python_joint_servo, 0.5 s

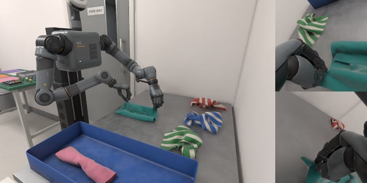R joints -1 22 -59 126 -11 -62 20, 382 56 872, 22 5 -97, 69 70 19, 0, tips 17 45 121, 24 56 124, 6 54 123, -13 51 121. L joints 34 36 -48 99 38 -59 15, 596 61 866, 2 4 -100, -76 65 2, 0, tips 17 -50 119, 24 -55 123, 6 -57 124, -13 -54 121. Torso joints 693. Base. Camera 920 -754 1260, -45 83 -32, 88 48 0
right.servo_j([-0.024, 0.384, -1.038, 2.192, -0.199, -1.077, 0.341])
right.gripper.move(0.000)
right.move_thumb(0.017, 0.045, 0.121)
right.move_index(0.024, 0.056, 0.124)
right.move_middle(0.006, 0.054, 0.123)
right.move_ring(-0.013, 0.051, 0.121)
left.servo_j([0.594, 0.631, -0.841, 1.731, 0.667, -1.029, 0.257])
left.gripper.move(0.000)
left.move_thumb(0.017, -0.050, 0.119)
left.move_index(0.024, -0.055, 0.123)
left.move_middle(0.006, -0.057, 0.124)
left.move_ring(-0.013, -0.054, 0.121)
torso.move(0.693)
base.move(0.000, 0.000, 0.000)

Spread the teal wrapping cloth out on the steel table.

right.servo_j([-0.052, 0.468, -0.958, 2.320, -0.075, -1.080, 0.311])
right.move_thumb(0.020, 0.062, 0.113)
right.move_index(0.023, 0.042, 0.118)
right.move_middle(0.006, 0.050, 0.121)
right.move_ring(-0.013, 0.050, 0.121)
left.servo_j([0.699, 0.567, -0.878, 1.729, 0.642, -1.162, 0.300])
left.move_thumb(0.020, -0.061, 0.113)
left.move_index(0.024, -0.046, 0.119)
left.move_middle(0.006, -0.052, 0.122)
